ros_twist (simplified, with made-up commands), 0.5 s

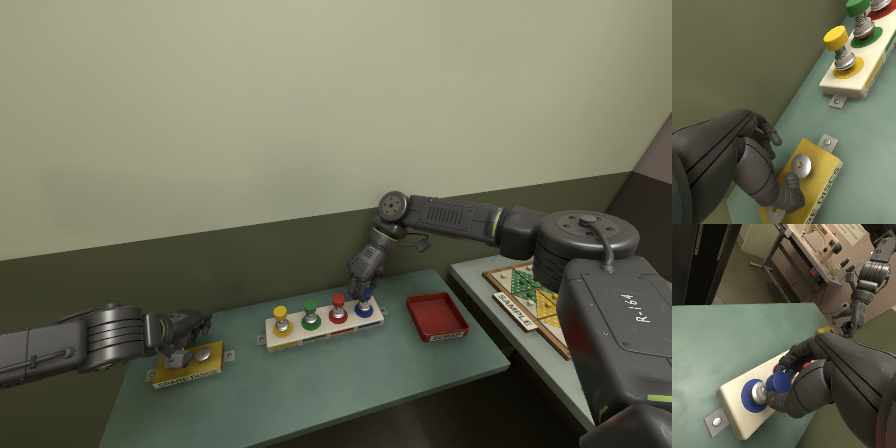R 517 -201 849, 0 0 -100, -42 91 0, 21, tips 14 23 104, 20 56 105, 6 57 105, -9 36 47, -18 35 43. L 502 159 817, 0 0 -100, -92 40 0, 24, tips 13 -14 91, 13 -65 92, 5 -37 63, -8 -34 56, -18 -32 50. Base. Camera 139 -24 1319, 79 -22 -56, -27 -96 0

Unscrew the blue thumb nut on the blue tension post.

right_twist: {linear: {x: -0.002, y: -0.002, z: -0.004}, angular: {x: 0.00, y: 0.00, z: 0.00}}
right_gripper: {position: 0.006}
right_thumb: {thumb_x: -0.002, thumb_y: 0.000, thumb_z: 0.000}
right_index: {index_x: 0.000, index_y: 0.000, index_z: 0.000}
right_middle: {middle_x: 0.000, middle_y: 0.000, middle_z: 0.000}
right_ring: {ring_x: 0.000, ring_y: 0.000, ring_z: 0.000}
right_little: {little_x: 0.000, little_y: 0.000, little_z: 0.000}
left_twist: {linear: {x: 0.000, y: 0.000, z: 0.000}, angular: {x: 0.00, y: 0.00, z: 0.00}}
left_gripper: {position: 0.023}
left_thumb: {thumb_x: 0.000, thumb_y: 0.000, thumb_z: 0.000}
left_index: {index_x: 0.000, index_y: 0.000, index_z: 0.000}
left_middle: {middle_x: 0.000, middle_y: 0.000, middle_z: 0.000}
left_ring: {ring_x: 0.000, ring_y: 0.000, ring_z: 0.000}
left_little: {little_x: 0.000, little_y: 0.000, little_z: 0.000}
cmd_vel: {linear: {x: 0.000, y: 0.000}, angular: {z: 0.000}}
